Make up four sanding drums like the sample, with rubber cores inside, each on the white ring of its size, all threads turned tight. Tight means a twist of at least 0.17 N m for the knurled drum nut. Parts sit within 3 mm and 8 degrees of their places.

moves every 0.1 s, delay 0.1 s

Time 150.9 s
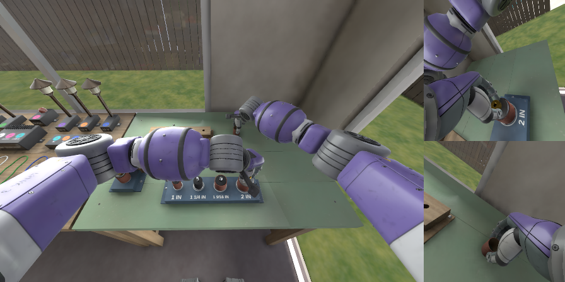C548 R533623385500600500500500600028t515526624i524569625m507569624r490541558e572561297 L531607310500600500423500436018t516470624i524438625m505437624r490457556e437564297 E500548

hold
Rr500501499 Lt499494498i500503499m500502499
L500501500500501500500t500499500i500501500m500501500
Lt500501500i500499500m500499500
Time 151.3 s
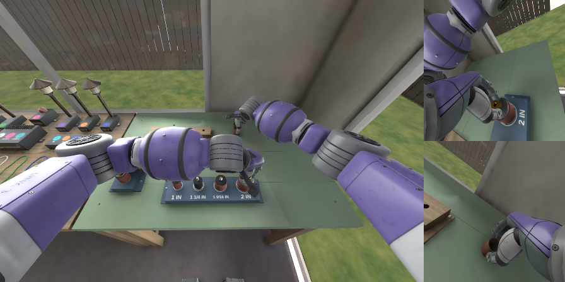C548 R533623385500600500500500600028t515526624i524569625m506569625r490542556e572561297 L531607310500600500423500436018t516470624i524438625m505437624r490457556e437564297 E500548

L500500501t500501500i500498500m500498500
L500496500t500502500i500497500m500497500e499495502
L500492500t500502500i500497500m500497500e499493503
L500487500t500504500i500495500m500496500r500501503e500492503
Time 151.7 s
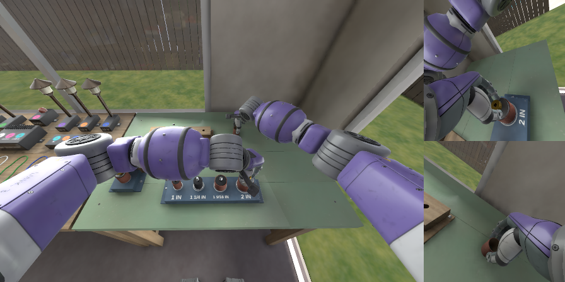C548 R533623385500600500500500600028t515526624i524569625m506569625r490543556e572561297 L531607310500600500422500437022t516472624i524435625m505435624r490457556e436563297 E500548

L500485500m500496500r500501505e501492504
L500486500500499500500i500497500m501497501r500501505
L500491500r500501506
Lr500501505
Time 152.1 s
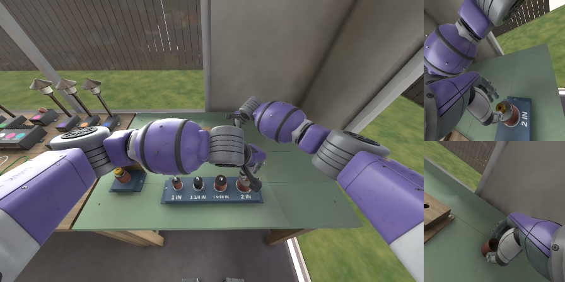C548 R533623384500600500500500600028t515526624i524569625m506569625r490543556e572561297 L531601310500600500423500436030t515476624i524431625m506431625r490458560e437560299 E500548

L500499500r500501504
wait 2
Li500499500
Lt499504501i499494502m499503498
Lt499515502i497483503m499517486
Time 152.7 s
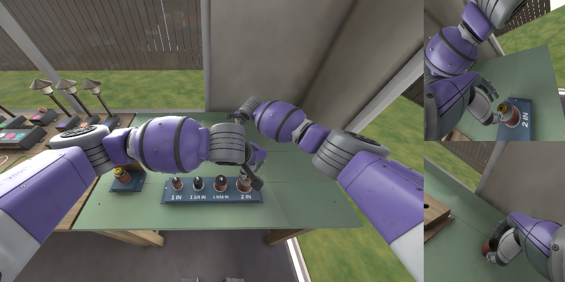C548 R533623385500600500500500600028t515526624i524569625m506569625r490543556e572561297 L531600310500600500423500436032t515476624i524430625m506430625r490460566e437559299 E500548

Lt500527501i496473501m499523470
Lt500529498i495472497m500521456
Lt501522497i494482496m501511468
Lm501503483
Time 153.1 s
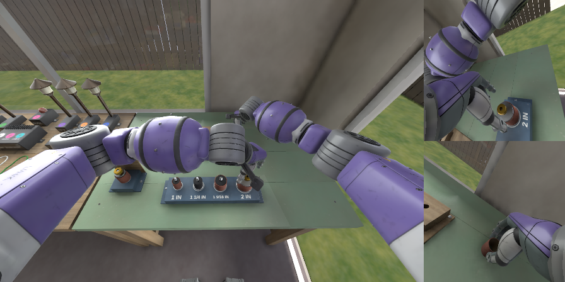C548 R533623385500600500500500600028t515526624i524569625m506569625r490543556e572561297 L531600310500600500423500436058t515501626i520403627m505454594r490460566e437559299 E500548

Li497497499m501501494
Lm500499496
L500499500t500498501i500502501m500499497
R500498500 L498496501500499500500t500492501i500507501
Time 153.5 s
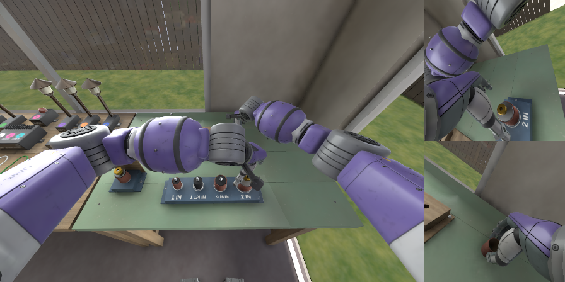C548 R533623385500600500500500600028t515526624i524569625m506569625r490543556e572561297 L531600310500600500423500436071t515512623i515395624m506457576r490460566e437559299 E500548

R500495499 L493493503500497500500t500487501i500512501
R499493497500499500500 L483493509500492500500t500487501i500513499
R497492494 L473495514500488500500i500512492
R494491490499497500500i499494499m501495498r500501500 L465499517500485500500i500513484
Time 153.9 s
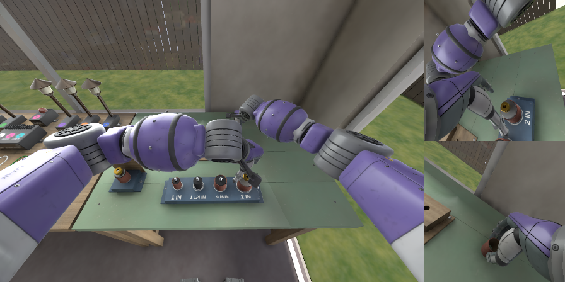C548 R533621384500600500500500600028t515526624i524569625m506569625r490543556e573560296 L527598312500600500427500432054t515501626i515408625m506456574r490460566e434558299 E500548

R490489486499496500500 L459502520500483500500t500499497i501511484
R488489481500495500500 L457505521500482500500t500495493i500503492e469498488
R486489477500494500500 L457507521500482500500t500490486i500502497e472497487
R486489475500493500500 L458508521500482501500t500489484i500501499e474499486
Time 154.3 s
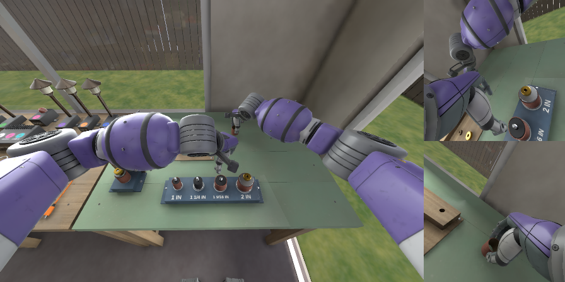C548 R529617378500600500494500600028t515525624i524568625m507569625r490543556e578560295 L511598320501600500446500416041t516495623i516422608m506456574r490460566e421558294 E500548

R485488474500493500500 L458509521500482501500t500493491i500501499e476500485
R484489473499493500500 L457510521500482500500t499500503i500504499m500500499r500500499e478501485
R484489473499493500500 L457511521500482500500t500499498i500501500m500501500r500500501e480500486
R484490473499492500500 L458512521500481500500t499500499i500502499m500500499r500500501e483500486
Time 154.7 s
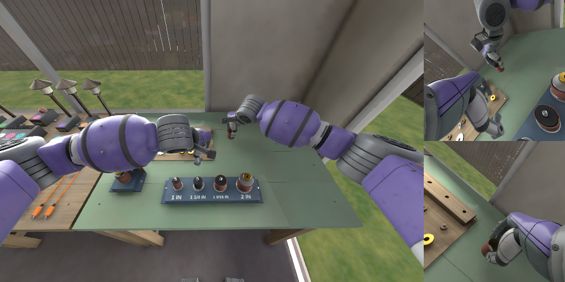C548 R522611365500600500483500598028t515525624i524568625m507569625r490543556e585559292 L489602330501600499474500403030t516485612i516424607m506456574r490460565e408558286 E500548

R485490474500493500500 L458512521501482501500t500496496i501503499m500500498r500500499e485500487
R484491473500493500500 L458513521500482501500t500499497i500499500m500499500r501500500e487500488
R484491473499493500500 L457515521500481500500t500501500i500500501m500500501r500500499e489501489
R484489473499492500500 L457515522500481500500t500501498i499497501r500500501
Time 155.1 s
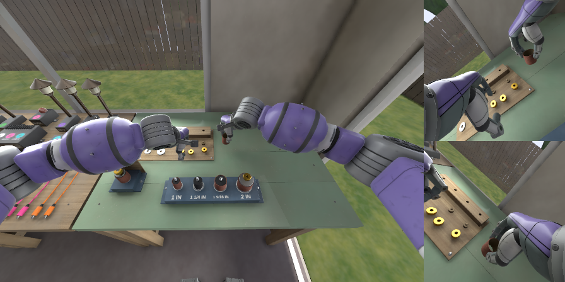C548 R515607353500600501472499596028t515525624i524568625m507569625r490543556e587559291 L471608340500600499502499400027t516482608i517426607m506456573r490460565e402558281 E500548

R484492473499492500500e503496501 L459516521500483501500t500500499
R484492474500493500500 L459517520501483501500
R484491474500493500500 L461519519501483500500
R483491472499493500500 L466519517500485500500
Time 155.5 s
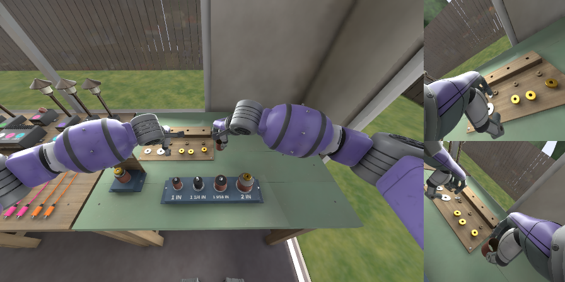C548 R509603343500600500463500593028t515525624i524568625m507569625r490543556e588557291 L455614347500600500525500403028t516483607i516424608m506456574r490460566e400559278 E500548

R484492472499493500500 L475518512500489500500
R484493473500492500500 L486514507501494501500
R484493473500492500500 L494511503500497501500
R484493472499493500500 L498505501500499500500
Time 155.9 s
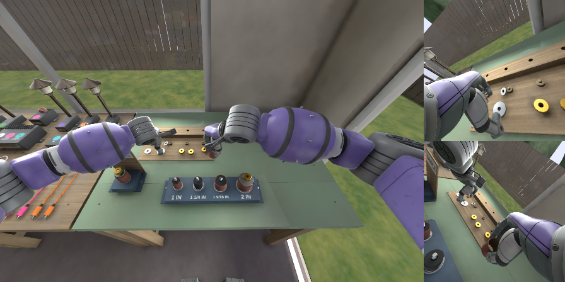C548 R502600331500600500453500588028t515525624i524568625m507569625r490543556e587558291 L444622353500600500541500409028t516483607i516423608m506456574r490460566e401561277 E500548

R483493472499493500500e493498505
R484494474500493500500e492497505 L500500500
R485494475500493500500
R488497479499494500500
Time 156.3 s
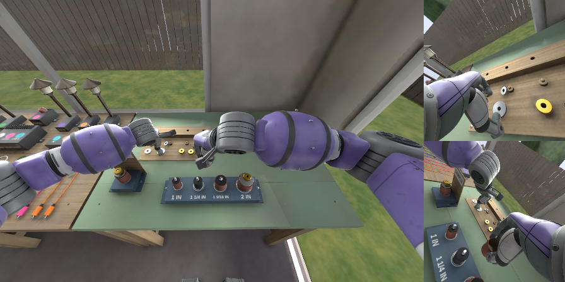C548 R495597319500600500443500582028t515525624i524568625m507569625r490543556e584558293 L443623353500600500542500409028t516483607i516423608m506456574r490460566e401562277 E500548

R489498482499495500500
R491500486500496500500
R493503489500497500500
R496507493
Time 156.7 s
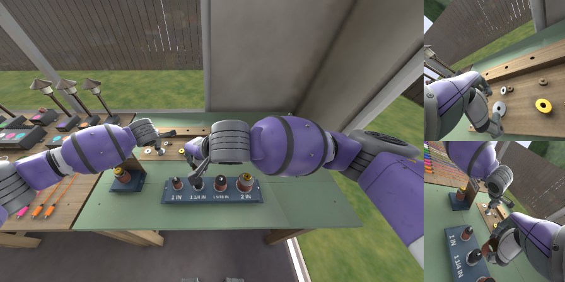C548 R490596310500600500437500577028t515525624i524568625m507569625r490543556e580559294 L443624353500600500542500409028t516483607i516423608m506456574r490460566e401562277 E500548

R499511497
R500513500
R500512500
R500509500
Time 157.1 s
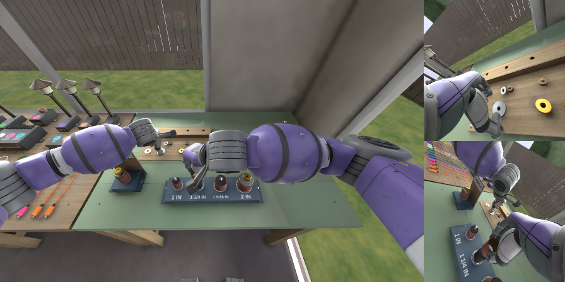C548 R489600309500600500436501577028t515525624i524568625m507569625r490543556e580561293 L443624353500600500542500409028t516483607i516423608m506456574r490460566e401562277 E500548

R500505500
R500502500
hold
hold
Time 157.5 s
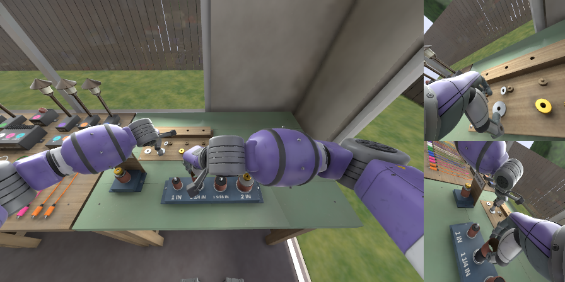C548 R489603309500600500436500577028t515525624i524568625m507569625r490543556e580563292 L443623353500600500542500409028t516483607i516423608m506456574r490460566e401562277 E500548

R501501500t501509498 L500501500
R501502499501499501500t501508499i499495499m499496499 L499502499
R501503499 L499504499
R501504499t501508499i499496499 L500505500
R500504500t501508498m500497499 L500506500
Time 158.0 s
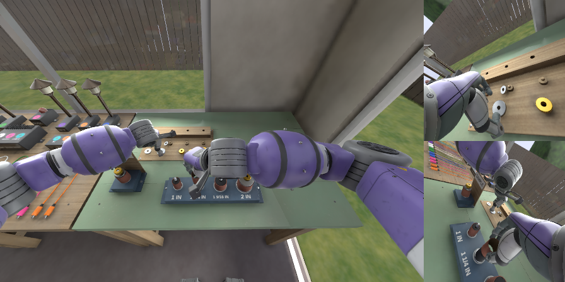C548 R489604309499600501436499576029t515525625i524568625m506569625r490543556e581563292 L443625353500600500542500409028t516483607i516423608m506456574r490460566e401562277 E500548

R500504500 L500505500
R500503500t501507498 L500505500e501499502
R500503500 L500505500
R500503500 L500505500
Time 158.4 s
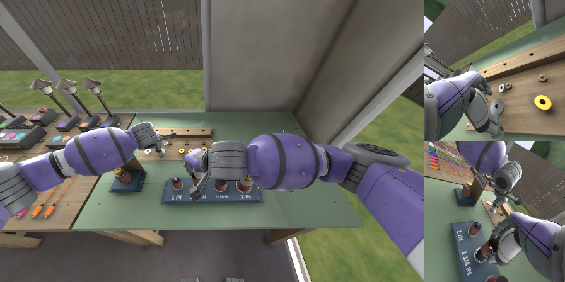C548 R489606309499600500436499576029t515525624i523568625m506569625r490543556e581565291 L443627353500600500542500409028t516483607i516423608m506456574r490460566e401563277 E500548

R500503500 L500506500
R500503500i500497499 L500506500
R500504500 L500506500
R500505500 L500504500
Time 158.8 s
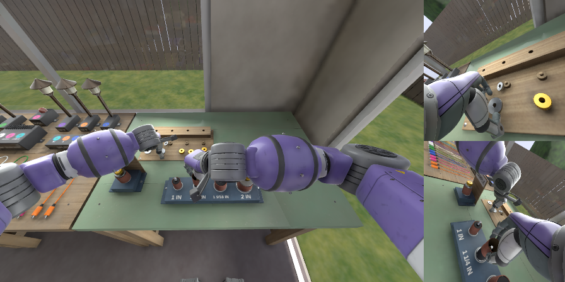C548 R489607309499600501436499576029t515525624i524569625m506569625r490543556e581565291 L443630353500600500542500409028t516483607i516423608m506456574r490460566e402564277 E500548

R500506500 L499502500
R500506500 L499502500
R500505500
R500505500e500499501
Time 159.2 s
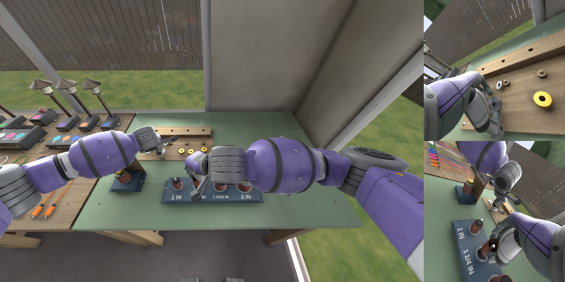C548 R489609309499600501436499576029t515525624i524569625m506569625r490543556e581566290 L443631353500600500542500409028t516483607i516423608m506456574r490460566e402564277 E500548

R500505500
R500505500
R500505500 L500499500
R500505500
